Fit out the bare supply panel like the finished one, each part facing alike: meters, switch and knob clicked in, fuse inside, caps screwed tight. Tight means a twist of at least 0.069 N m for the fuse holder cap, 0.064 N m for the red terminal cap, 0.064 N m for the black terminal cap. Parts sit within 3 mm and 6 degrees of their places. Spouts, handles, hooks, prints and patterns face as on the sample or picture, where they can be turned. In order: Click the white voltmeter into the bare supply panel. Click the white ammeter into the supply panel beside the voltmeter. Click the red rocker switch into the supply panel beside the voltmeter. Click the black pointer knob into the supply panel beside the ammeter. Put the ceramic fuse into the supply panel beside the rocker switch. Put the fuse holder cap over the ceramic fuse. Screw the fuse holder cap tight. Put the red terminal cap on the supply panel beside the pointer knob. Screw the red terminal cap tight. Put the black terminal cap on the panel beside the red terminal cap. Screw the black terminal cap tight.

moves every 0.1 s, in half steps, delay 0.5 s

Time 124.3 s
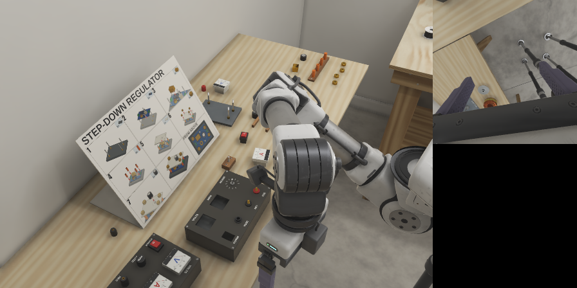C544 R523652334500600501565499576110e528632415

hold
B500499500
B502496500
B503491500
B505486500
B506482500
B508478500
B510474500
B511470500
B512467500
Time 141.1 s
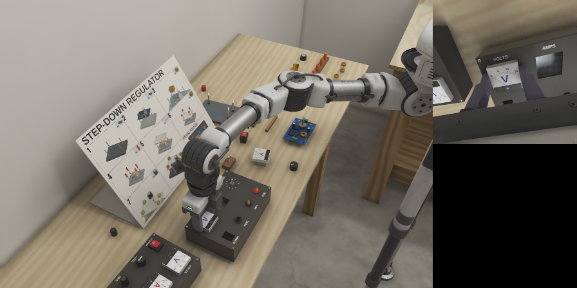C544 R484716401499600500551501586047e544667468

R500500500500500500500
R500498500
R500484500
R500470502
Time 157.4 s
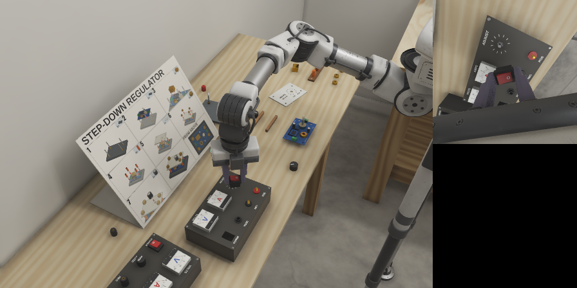C544 R503702415500600500600500499031e550648492

R493536467498524500500
R497534486
R498520498500502500500
R500508500
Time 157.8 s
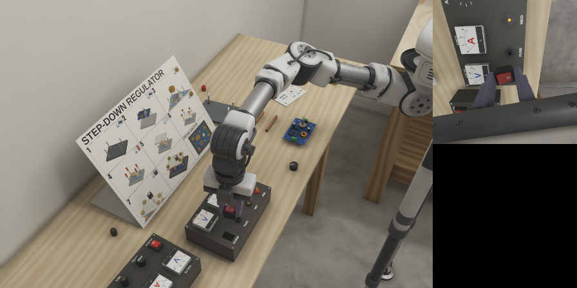C544 R500705393500600501590500457031e548650470

hold
hold
hold
R500502500
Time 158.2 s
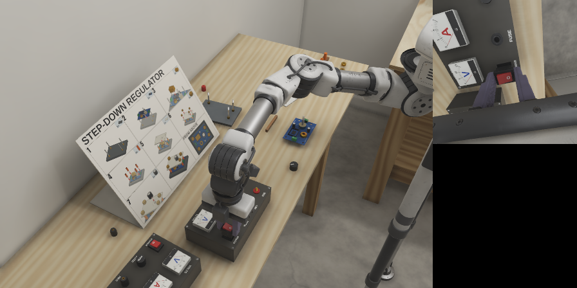C544 R499710390500600500587500450031e547654466

R498504498
R498508498
R500510500
R500512500
R500512500
R500512500
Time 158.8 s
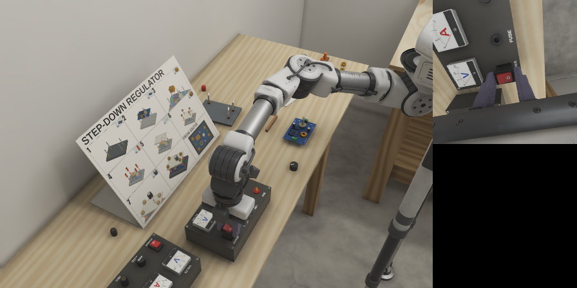C544 R499711390500600500587500450031e547654465

R500514500
R500512500
R500512500
R500512500
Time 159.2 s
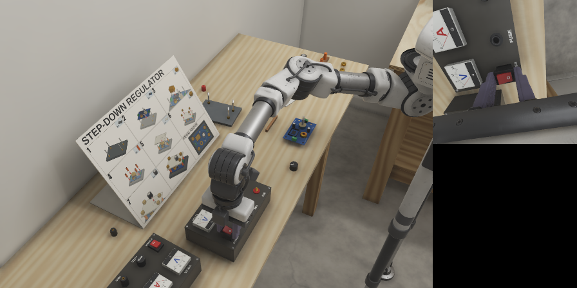C544 R499713390500600500587500450031e547655465

R500514500
R500516500
R500502500
hold
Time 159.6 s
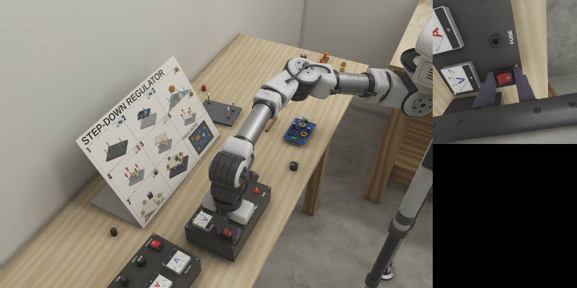C544 R499715390500600500587500450031e547656466

hold
hold
hold
hold
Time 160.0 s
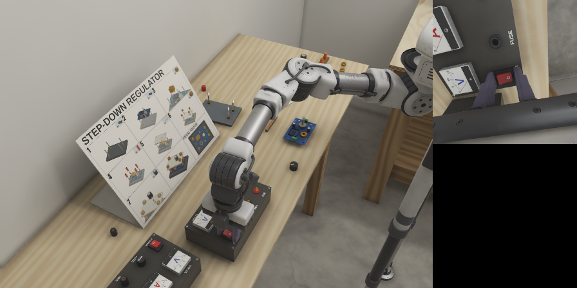C544 R499716390499600500587500450031e547656466

R500510500
R500518500
R500526500
R500532500
R500532500
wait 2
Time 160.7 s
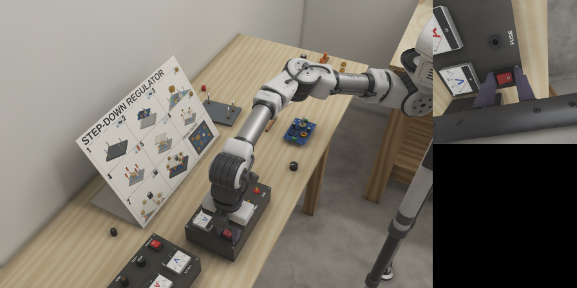C544 R499716390500600500587500450031e547657466

R500518498
R500506498500500498510
R500504498
hold
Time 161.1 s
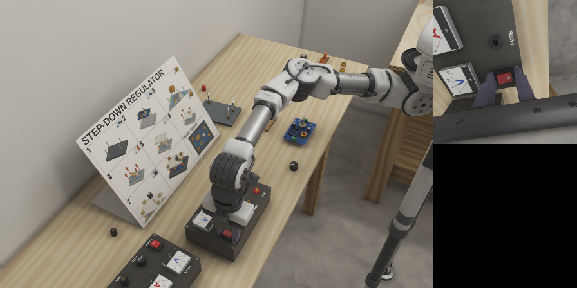C544 R499716390499600500587501450031e547657466

hold
hold
hold
R502500500
R502488500
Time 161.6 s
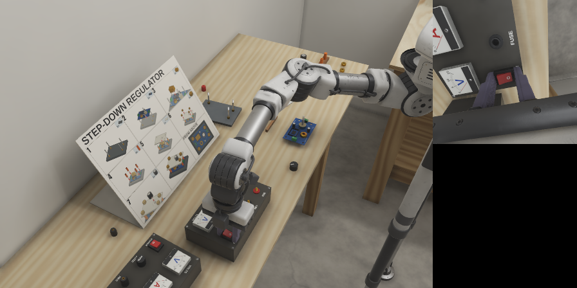C544 R499716390500600500587500450035e547657466

R502472500500502500500
R506460507500508500500
R514460519500514500503
R535472550500524500500
R557486578500534500500e506472605
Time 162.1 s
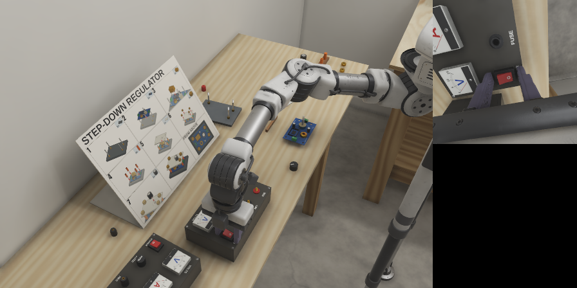C544 R499716390500600500587500450041e547657466

R572494599500544500500e507490631
R580498610500552498500e512506638
R583500613500556498500e526498636
R583500613500558498500e535506630
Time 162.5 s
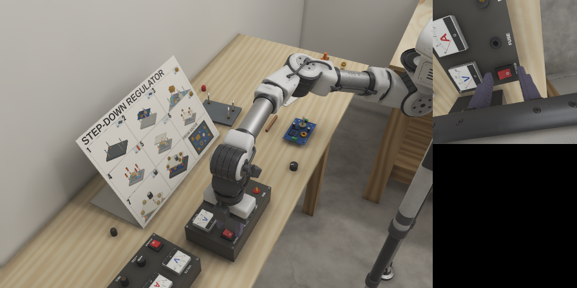C544 R501709392500600500583500444041e548651472

R583500613500560498500e546504625
R583502615500562498500e560494620
R583502615502560498500e563508618
R582504612502556498500e568520610
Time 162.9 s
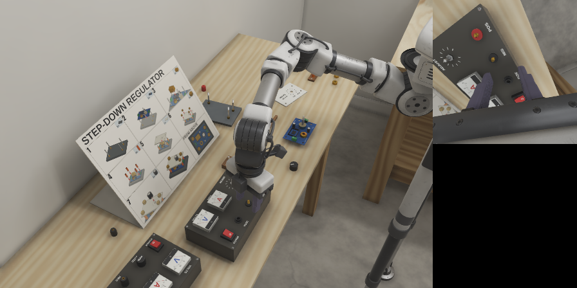C544 R518707416499600500556500417044e551649500

R574514601500552498500e573516597
R563528585500546498500
R545546560500536498500
R526562535502526498500
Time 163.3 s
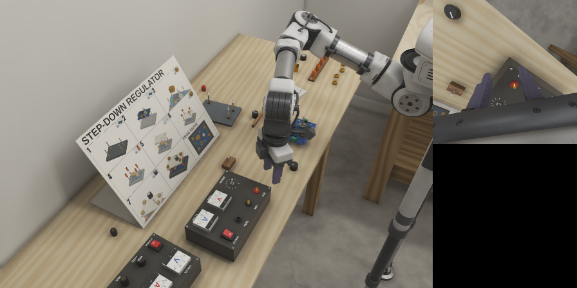C544 R533707437499600500522500402044e562650526

R512558516502514498500
R503544505
R500522502
hold
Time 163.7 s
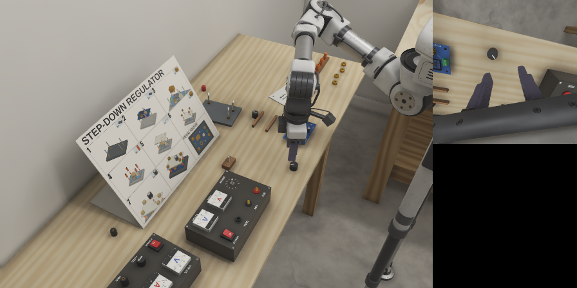C544 R548711456499600500486499401044e576653543

R500500498
hold
R500502500500502500500
R500508498500506500500
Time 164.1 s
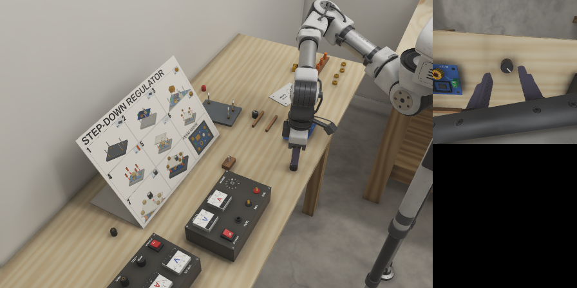C544 R550722459500600500478500403044e577656545

R499518494500508500500
R499528494500506500500
R497532496500504500500
R500528498
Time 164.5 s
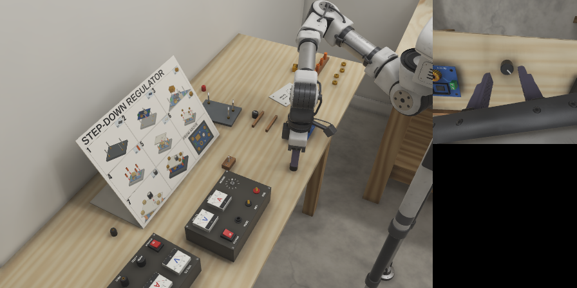C544 R550722459500600500477500403044e576656545

R500522498
R500514500
hold
hold
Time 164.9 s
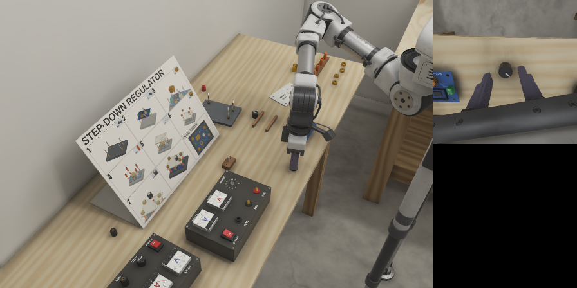C544 R550727458500600500473500404044e575657544

R500498500500500500460
R500500500500500500460
R500500500500500500460
hold
